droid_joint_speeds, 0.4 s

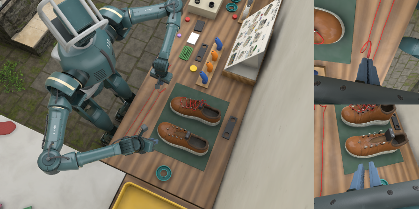R joints 96 68 -104 112 -77 44 -59, 477 -206 170, 32 54 -78, 93 -1 37, 13. L joints 101 35 -109 119 -86 80 -10, 360 128 126, -5 9 -99, -100 2 5, 2. Torso joints 400. Base. Camera 676 -530 1392, -20 38 -90, 90 43 -2

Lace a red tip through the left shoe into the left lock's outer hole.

[-0.01, 0.00, 0.00, 0.00, 0.00, -0.01, 0.00, 0.88, -0.09, -0.82, 0.18, -0.59, 0.19, 0.11, 0.25, 1.00, 0.005, 0.000, 0.000, 0.000]
